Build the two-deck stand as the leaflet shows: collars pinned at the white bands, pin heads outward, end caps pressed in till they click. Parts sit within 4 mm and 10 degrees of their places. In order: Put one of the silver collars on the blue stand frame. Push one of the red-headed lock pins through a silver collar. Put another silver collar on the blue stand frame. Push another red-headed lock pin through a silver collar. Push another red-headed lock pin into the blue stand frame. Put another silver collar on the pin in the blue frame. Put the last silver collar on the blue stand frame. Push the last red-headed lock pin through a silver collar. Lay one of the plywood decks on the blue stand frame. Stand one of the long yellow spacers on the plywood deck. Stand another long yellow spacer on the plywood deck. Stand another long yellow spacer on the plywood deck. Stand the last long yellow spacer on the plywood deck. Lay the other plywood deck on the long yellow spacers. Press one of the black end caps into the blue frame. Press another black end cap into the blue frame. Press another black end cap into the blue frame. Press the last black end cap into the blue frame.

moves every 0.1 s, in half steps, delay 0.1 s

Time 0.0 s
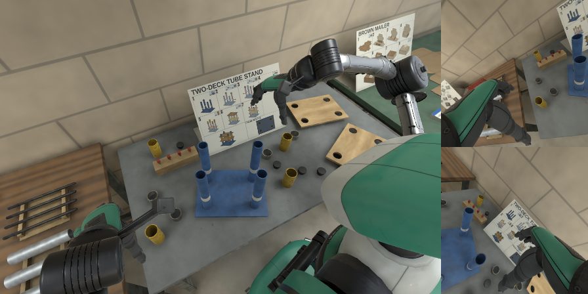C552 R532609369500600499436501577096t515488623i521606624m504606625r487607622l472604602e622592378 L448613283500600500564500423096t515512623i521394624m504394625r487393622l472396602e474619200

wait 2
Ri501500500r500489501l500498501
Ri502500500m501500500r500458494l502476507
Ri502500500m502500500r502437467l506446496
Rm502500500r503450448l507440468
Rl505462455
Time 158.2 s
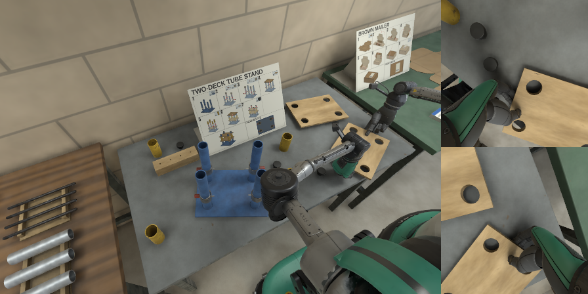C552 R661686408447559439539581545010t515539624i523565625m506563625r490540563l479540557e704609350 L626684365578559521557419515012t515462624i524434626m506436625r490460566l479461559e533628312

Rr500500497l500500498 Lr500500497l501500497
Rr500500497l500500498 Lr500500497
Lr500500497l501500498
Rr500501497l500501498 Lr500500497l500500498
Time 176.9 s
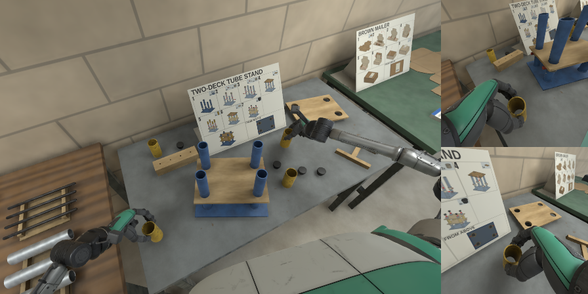C552 R567666396458588522555505583035t515520624i524570625m506571625r490541556l478541552e628605302 L439664301547588497506494400035t515479624i524428626m507428625r490459557l479459552e400608195

R465416466500474500500 L533422545499492498500r500498499
R450414447500462500500 L549424568500490500500
R439414436500454500500 L558426581500488500500
R435414433500450500500 L562426583500486500500e502486599
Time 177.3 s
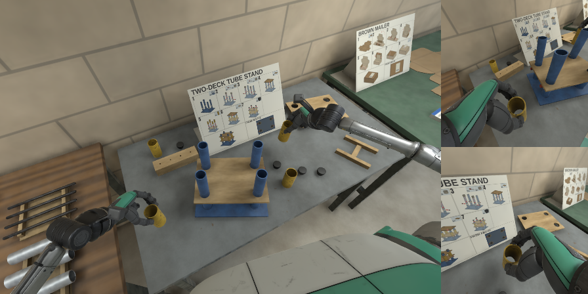C552 R561650390456588516543505590035t515520624i524570625m506571625r490543556l478542551e631602298 L444650308548588499510493401035t515479624i524428626m507428625r490457556l478458551e399606204

R432412433500450500500 L562424583502486499500e510478603
R434412432500452500500 L562424583503486500500e518474600
R432412433498450501500 L562426583501484502500e528472603
R432410433498450501500 L562424583500484500500e539466605
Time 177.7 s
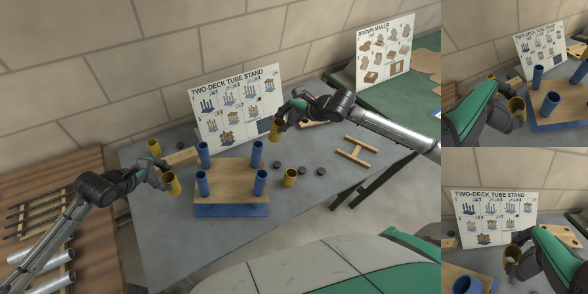C552 R545630374453588498504505600035t515520624i524570625m506571625r490543556l478542551e632600297 L459633328548588504521493402035t515479624i524428626m507428625r490457556l478458551e401603227

R438420438500454500500 L561426582500486500500e547464599
R444430446500460500500 L561424582503486500500e554456589
R459458460498472501500 L557432575503486500500
R479496478498484501500 L548442564502488499500
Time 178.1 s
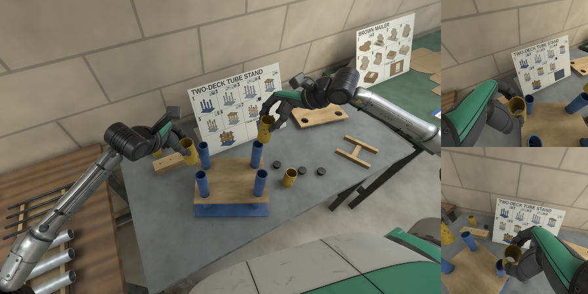C552 R531613361457588482471505595035t515520624i524570625m506571625r490543556l478542551e627598303 L473617346547588509532493405035t515479624i524428626m507428625r490457556l478458551e412594249

R493514490 L533468545502492499500
R498510497 L518500524
L503518508501498502500
hold
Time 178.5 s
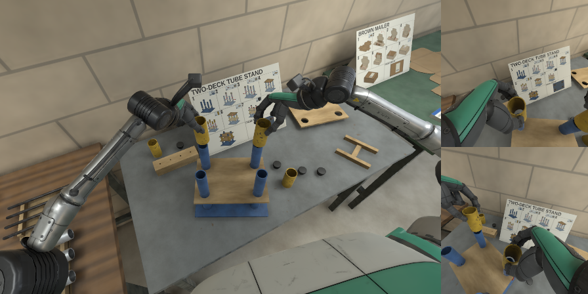C552 R528613358458588479464506593035t515520624i524570625m506571625r490543556l478542551e626598304 L481609357547588512537493407035t515479624i524428626m507428625r490457556l478458551e421590259

L499500498
R502496499
hold
hold
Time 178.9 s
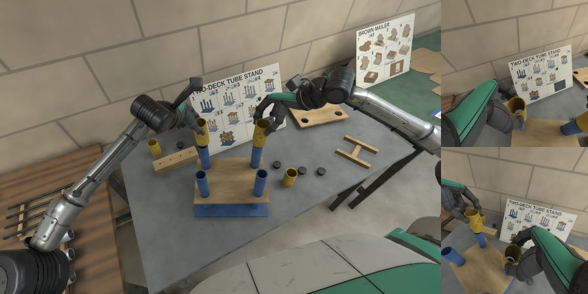C552 R528613358458588479464506593035t515520624i524570625m506571625r490543556l478542551e626598304 L481612357546588513538494408035t515479624i524428626m507428625r490457556l478458551e421590259

R496504501502500496500 L500506493500500503500
R491508501503500490500 L499512488
L500508493500500503500
L499502498
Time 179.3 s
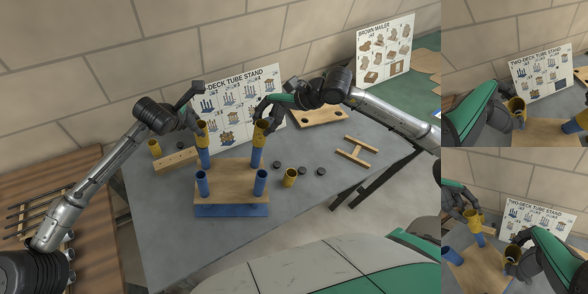C552 R527614358460589479464506593035t515520624i524570625m506571625r490543556l478542551e625598306 L481613356545588513538494408035t515479624i524428626m507428625r490457556l478458551e421591258

R502498499
hold
hold
hold
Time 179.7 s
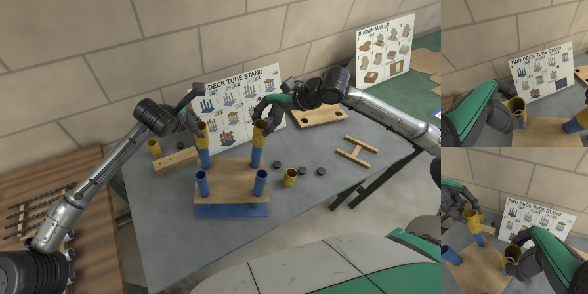C552 R527615358462590479464506593035t515520624i524570625m506571625r490543556l478542551e625598306 L481614356544589512538494408035t515479624i524428626m507428625r490457556l478458551e421591258

R499500498 L499498498
R500502497 L499500498
R500506497t503520495i498489497 L499504498
R500508497 L500506497
R499510498 L500510497
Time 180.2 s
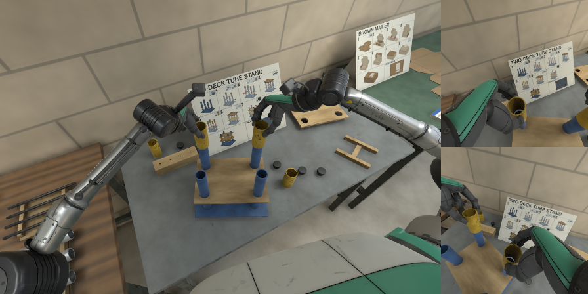C552 R527616358462590480464506593035t516520624i524570625m506571625r490543556l478542551e625598306 L481615356544589512538494408035t515479624i524428626m507428625r490457556l478458551e421591258

R500510500 L499512498
hold
R502500499 L499500498498500501500
hold
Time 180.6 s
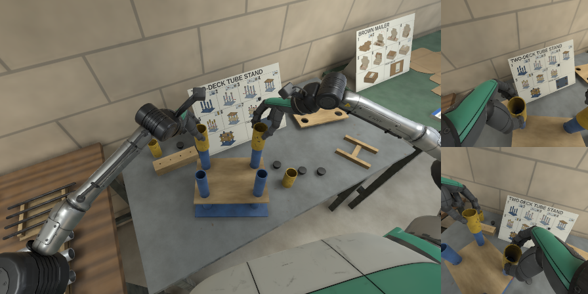C552 R527618358462590479464506593035t516520624i524570625m506571625r490543556l478542551e625598305 L481617356544589513538494408035t515479624i524428626m507428625r490457556l478458551e420593258

hold
R500512497502500499500 L502512499
R502526499 L502526499503500500500e495506496
R500534500502500499500 L502536499
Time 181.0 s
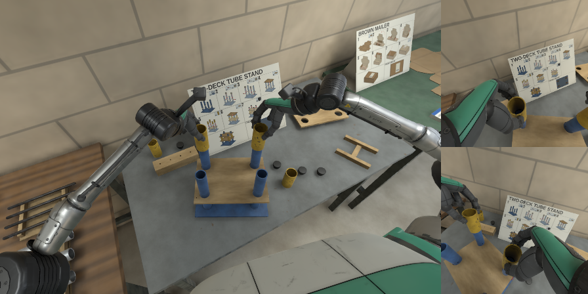C552 R527618358462590480464506593035t516520624i524570625m506571625r490543556l478542551e626599305 L481617356544589512538494408035t515479624i524428626m507428625r490457556l478458551e420593258

R500538500 L502538499
R500550497 L502550499
R502558499 L499560498
R500564500 L500566497
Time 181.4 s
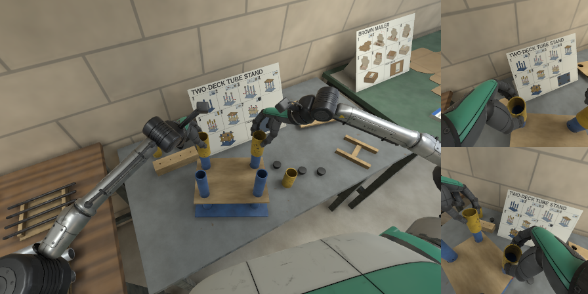C552 R527629358463591480464505593035t516520624i524570625m506571625r490543556l478542551e627600304 L481627356544589513538495408035t515479624i524428626m507428625r490457556l478458551e419597258

R499562498 L500562497e498524497
R500550497 L499552498e499516498
R502538499 L499538498t503480495i498511497
R502528499 L500530497
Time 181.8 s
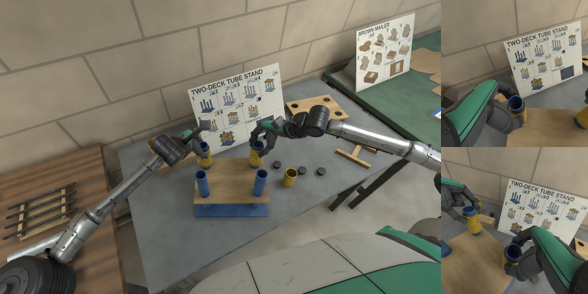C552 R527642358463591480464505593035t516520624i524570625m506571625r490543556l478542551e628602302 L481641356544589513538495408035t515479624i524428626m507428625r490457556l478458551e418602257

R500520500 L500518500
R500510500 L500508500
L500502497
L500498497
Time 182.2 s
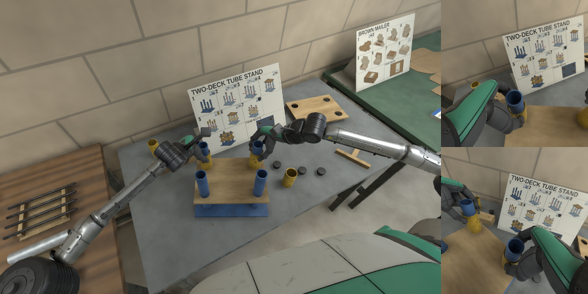C552 R527647358463591480464505593035t516520624i524570625m506571625r490543556l478542551e628603302 L481646356544589513538495408035t516479624i524429625m507428625r490457556l478458551e418604257

Rt501520495i499490498
hold
R500498497t500510498i499495499m500495498 L500498500t501490498i499506499m500505498
Rt501500500i499500500m500499500 Lt499500500i500501500m500501500
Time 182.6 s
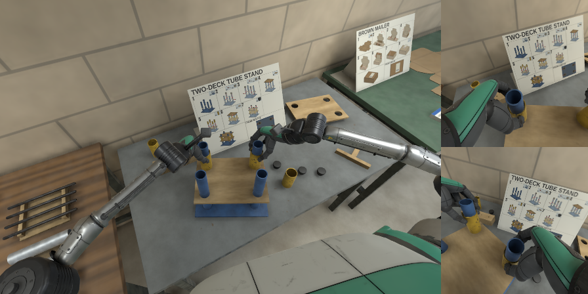C552 R527647358463591481464505593035t516521624i524570625m506571625r490543556l478542551e628603302 L481646356544589513538495408035t516479624i524429625m507428625r490457556l478458551e418604257

Rt500499500i500501500m500501500 Lt500501500i500499500m500499500
R500498500t500499500i500502500m500502500 Lt500501500i500498500m500498500
Rt500499500i500502500m500502500 Lt500501500i500497500m500498500
Rt500498500i500502500m500503500 Lt500502500i500497500m500497500
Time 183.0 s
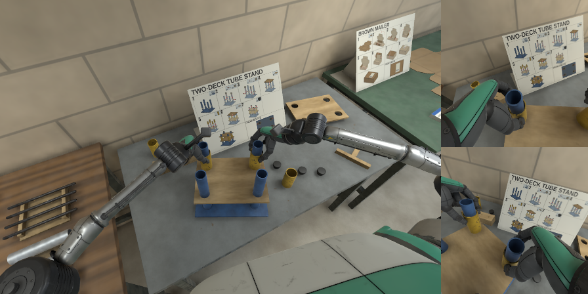C552 R527647358463591481464505593039t516518624i524572626m506573626r490543556l478542551e628603302 L481646356544589513538495408039t516481624i524427626m507426626r490457556l478458551e419604257

Rt500493500i500507500m500507500r500498504l500499503 Lt500506500i500494500m500494500r500502503l500502502
Rt499494500i500507500r500499504 Lt500505500r500503504l500501502
Rt499498500r500498507l501498506 Lr500502507l501502505
Rl500499503 Ll500500504
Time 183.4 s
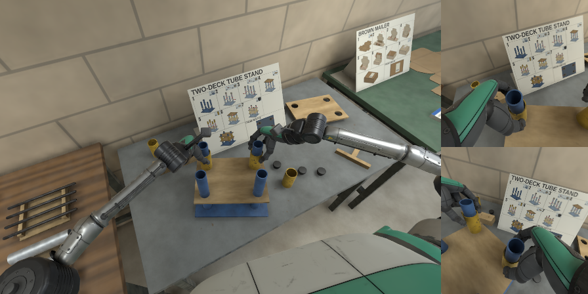C552 R527647358463591481464505593051t516513624i524578626m506579626r490541559l478541553e628603302 L481646356544589513538495408050t516486624i524421626m507421626r490459558l478460553e418604257

Rr500500503l500500503 Lr500501503l500501502
Rr500500502l500500502 Lr500500502l500500502
Rr500500502 Lr500500502
Lr500500502
Rr500500502l501500501 Ll501500502
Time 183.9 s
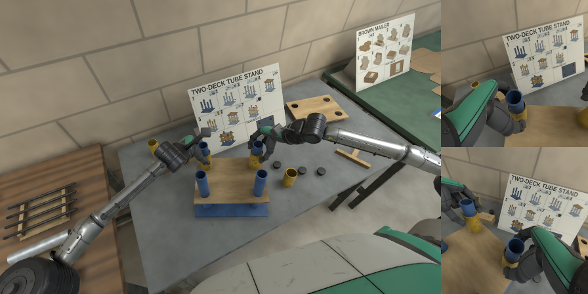C552 R527647358463591481464505593052t515513624i524580626m506580626r490541564l478540558e628603302 L481646356544589513538495408052t516487624i524420625m507420626r490460564l478460557e418604257

R502488499 L499488498r500500501
R504468502 L496468498
R507450503l500499501 L493448497
R510440503 L492436496
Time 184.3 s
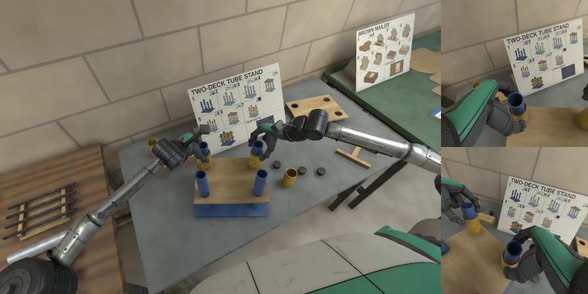C552 R528643358463591481464505593052t515513624i524580626m506580626r490541566l479540559e628602302 L481642356544589513538495408052t516487624i524420625m507420626r490460566l479460559e418603257

R505428504500498500500 L484426492t499505500i500495500m500495500l500501500e494464492
R496412501500496500500 L474416484e488460484
R472416488498494501500t500495500i500505500m500505500 L457422467i500496500e475472469
R436438472498488501500e457488543 L433448445e457484440
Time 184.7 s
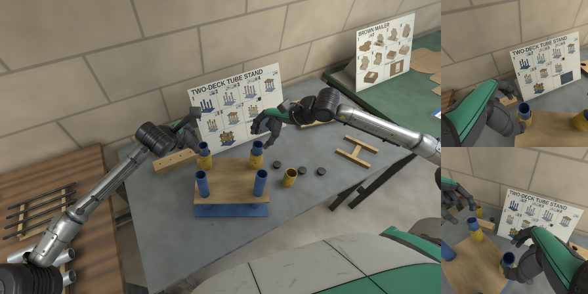C552 R527626358462590480463505593052t515513624i524580626m506581626r490541566l478539560e627600303 L476625353544589513538495408060t515491624i524416626m507416625r490460566l479461559e416596255

R409454462498484501500 L418468431
R399458459498482501500 L413472424
R400464456497482502500 L416480425
R400464456498482504500 L424480432
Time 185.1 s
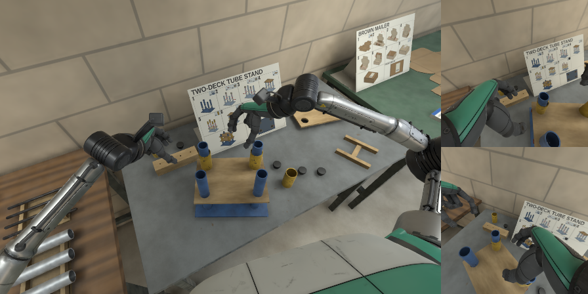C552 R508616351464590474452506587061t515509624i524585626m506585626r490541566l478539560e616598314 L458618338544589514538495408061t515492624i524415626m507415625r490460566l479461559e406595239

R405466460498484504500e423482540 L438484444
R412468463498486504500e427482533 L452488458
R428474468500488503500e436484524 L471494474
R448480479500490503500
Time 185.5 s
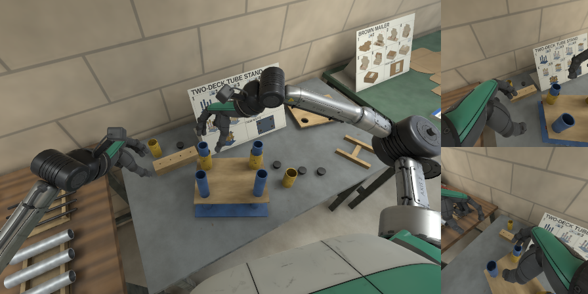C552 R489609343466588468443507582061t515509624i524585626m506585626r490541566l478539560e599595324 L447615329544589513538495408061t515492624i524415626m507415625r490460566l479461559e401596224

R469488488500494503500 L499498498
hold
R499498498
hold
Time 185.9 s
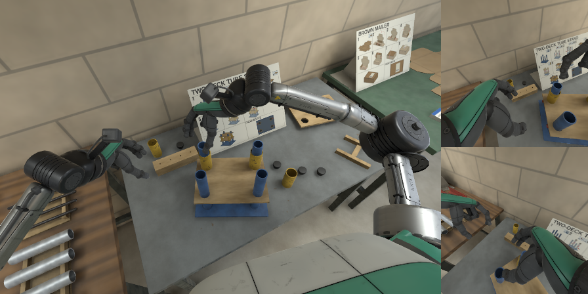C552 R481607340466588467438506578061t515509624i524585626m506585626r490541566l478539560e592593326 L445614327544589513538495408061t515492624i524415626m507415625r490460566l479461559e400596223

hold
B499500497
B497499487
B495498473
B492497460
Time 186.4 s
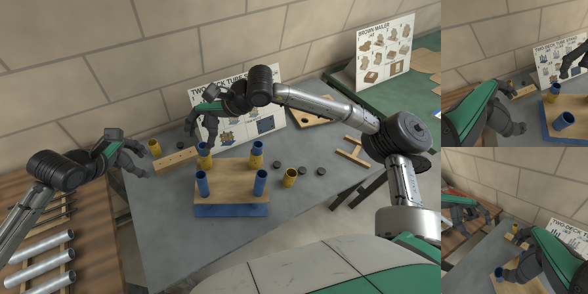C552 R482607340466588467439506579061t515509624i524585626m506585626r490541566l478539560e594593325 L446615328544589513537495407061t515492624i524415626m507415625r490460566l479461559e401596224

B489497448
B487496438
B486496432
B485495428
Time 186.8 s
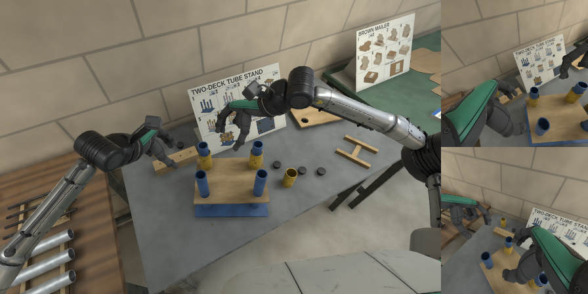C552 R502607343462588472450506587061t515509624i524585626m506585626r490541566l478539560e612593310 L464615335545589506524495403061t515492624i524415626m507415625r490460566l479461559e406596240

B485495427
B485496429
B486496434
B488496442
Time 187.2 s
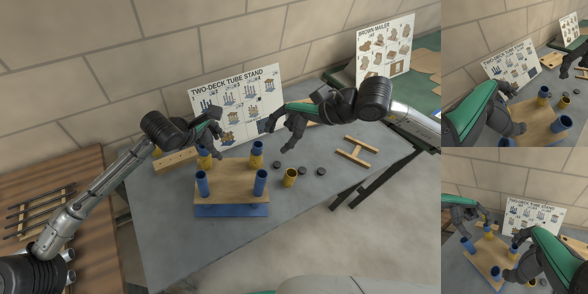C552 R538607339456588482473506596061t515509624i524585626m506585626r490541566l478539560e635593284 L499615341545589495500495400061t515492624i524415626m507415625r490460566l479461559e418596261

B490497452
B493498464
B496498479
B498499492
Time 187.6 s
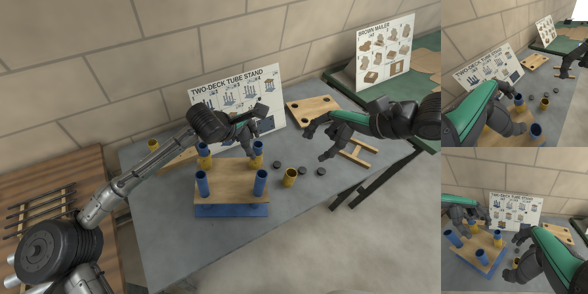C552 R559606333453588489487506599061t515509624i524585626m506585626r490541566l478539560e646593264 L521614340544589489485495401061t515492624i524415626m507415625r490460566l479461559e429596273

hold
hold
hold
hold
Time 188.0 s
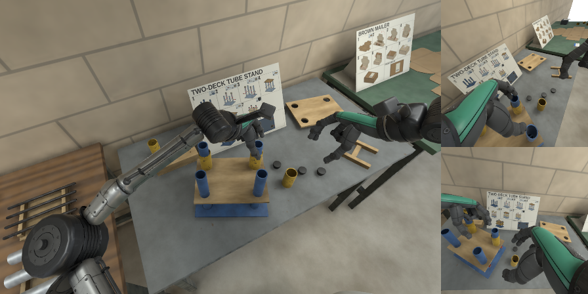C552 R560607332454588489489506599061t515509624i524585626m506585626r490541566l478539560e647593262 L522615340544589488484495401061t515492624i524415626m507415625r490460566l479461559e430596274

R502520506 L476498500500488500500
R500546517 L445500503500476500500
R499574526 L415500505500462500500
R499592533 L391500507500450500500
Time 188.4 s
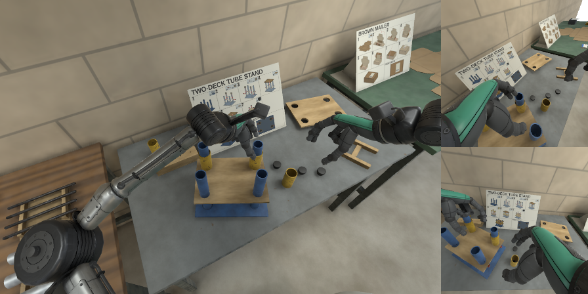C552 R561611334454588489488506599061t515509624i524585626m506585626r490541566l478539560e647595263 L517614341545589492493495400061t515492624i524415626m507415625r490460566l479461559e427596271

R500604537 L381498512500442500500
R501610539 L378500516499438498500
R502612540 L381500526500436500500
R502612540 L385502536500434500500e491496484
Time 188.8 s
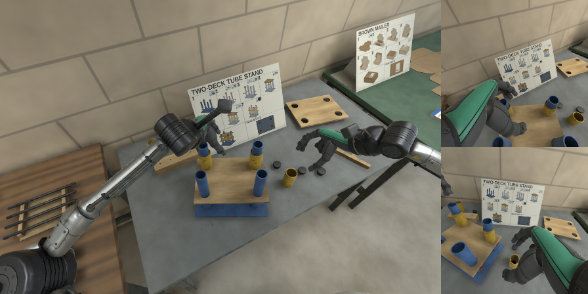C552 R560630340454588489488506599062t515509624i524585626m506585626r490541566l478539560e646604264 L495614344545589509528495404061t515492624i524415626m507415625r490460566l479461559e419597259

R501606539e484534512 L391510547500434500500e502494499
R503596535500500500500 L395524553498438501500
R501570526 L405544556498448501500
R500552517 L412566556501458502500
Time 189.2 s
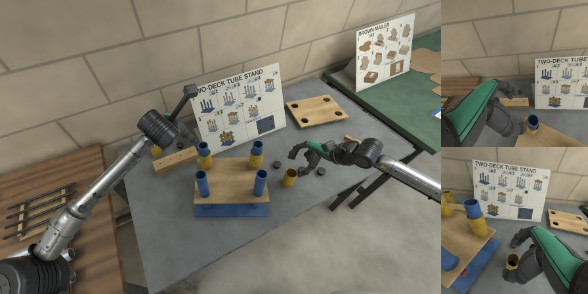C552 R561656350454588488488507599062t515509624i524585626m506585626r490541566l478539560e642612267 L468617356535588531574494433061t515492624i524415626m507415625r490460566l479461559e418597258

R500524510 L418574557501466502500
L422580559501470502500
L423584558501472502500
L425584557501472502500e524516537
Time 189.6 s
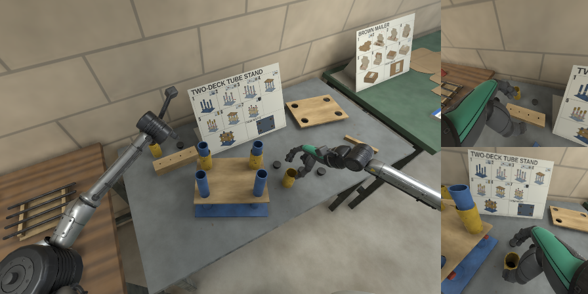C552 R561664352454588489488507599062t515509624i524585626m506585626r490541566l478539560e640615268 L452630367527588538588494453061t515492624i524415626m507415625r490460566l479461559e421601263

L425584557501472502500e530516542
L425582557501474502500
L428578554500476500500
R500500500 L437570550500478500500
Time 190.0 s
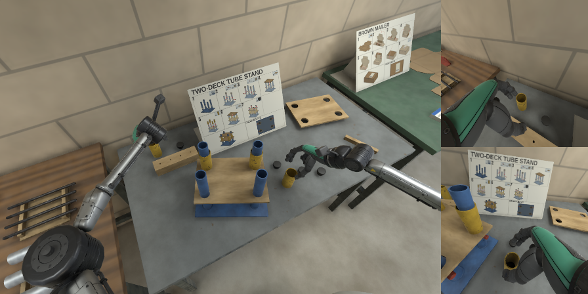C552 R561664352454588489488506599062t515509624i524585626m506585626r490541566l478539560e640615268 L433650382518588544596494474061t515492624i524415626m507415625r490460566l479461559e427605271

L452556539501482502500
L467538526502486503500
L482518513501492502500
hold
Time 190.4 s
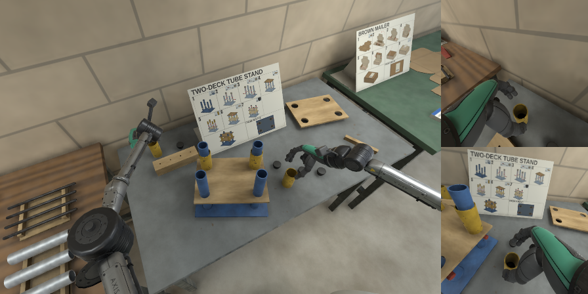C552 R561664352454588489488506599062t515509624i524585626m506585626r490541566l478539560e640615268 L421662391512588546599493487061t515492624i524415626m507415625r490460566l479461559e437610280

hold
hold
hold
hold
R502500499 L503500500
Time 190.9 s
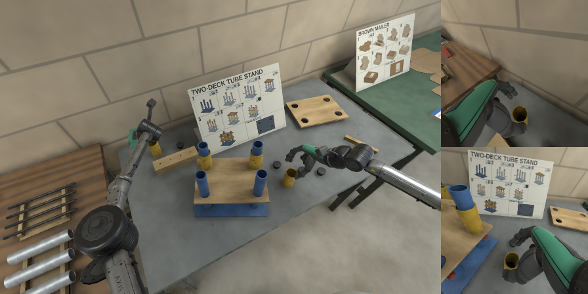C552 R561664352454588489488506599062t515509624i524585626m506585626r490541566l478539560e640615268 L421663392511588546599494488061t515492624i524415626m507415625r490460566l479461559e439610281

L504500502
L503500500
hold
hold
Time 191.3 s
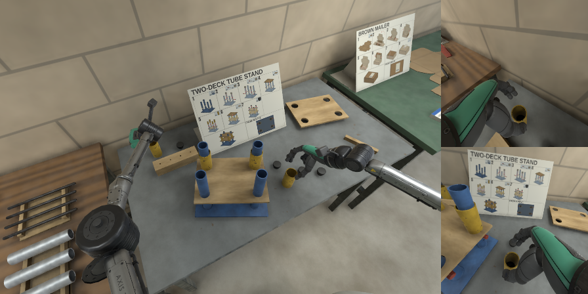C552 R561664352454588489488506599062t515509624i524585626m506585626r490541566l478539560e640615268 L421663392511588546599494488061t515492624i524415626m507415625r490460566l479461559e439610281

R503516500 L503516500
R506534501500502500500 L506530501
R504542499 L506534501
R503536500 L504530499
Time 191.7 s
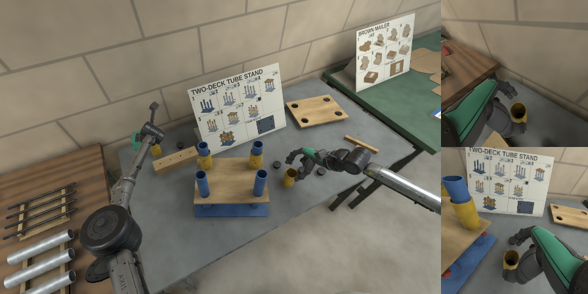C552 R562669352454588489489507599062t515509624i524585626m506585626r490541566l478539560e640616268 L422668392511588546599494488061t515492624i524415626m507415625r490460566l479461559e440612282

R502532499 L502530499
R500526500 L500524500
R500516500 L500514500
hold
